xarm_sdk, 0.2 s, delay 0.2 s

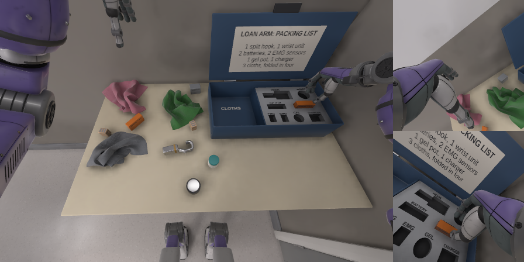R 537 -424 886, 0 0 -100, 100 2 0, 32, tips 15 23 125, 24 70 126, 6 70 125, -10 40 66. L 555 173 1097, 0 0 -100, -100 0 0, 96, tips 15 12 123, 21 -106 124, 4 -106 125, -13 -107 122. Base. Head 0 60. Camera 157 0 1285, 50 0 -87, 0 -100 0
right.set_servo_cartesian([536.7, -424.0, 885.8, 179.7, 0.1, 91.4])
right.set_gripper_position(282)
right.move_thumb(15.0, 23.4, 124.6)
right.move_index(23.5, 70.5, 125.7)
right.move_middle(6.1, 70.0, 125.3)
right.move_ring(-10.0, 39.9, 66.2)
left.set_servo_cartesian([555.1, 173.5, 1096.5, -180.0, 0.0, -90.0])
left.set_gripper_position(850)
left.move_thumb(15.0, 12.0, 123.1)
left.move_index(21.1, -105.6, 124.2)
left.move_middle(4.0, -106.2, 125.3)
left.move_ring(-12.6, -106.9, 121.5)
base.move(0.0, 0.0, 0.0)
head.move(-0.1, 60.1)

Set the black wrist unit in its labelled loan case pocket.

right.set_servo_cartesian([536.7, -423.9, 896.3, 179.8, 0.1, 91.4])
right.move_thumb(15.1, 23.2, 124.6)
right.move_index(23.5, 70.2, 125.7)
right.move_middle(6.1, 69.8, 125.3)
right.move_ring(-10.0, 39.9, 66.3)
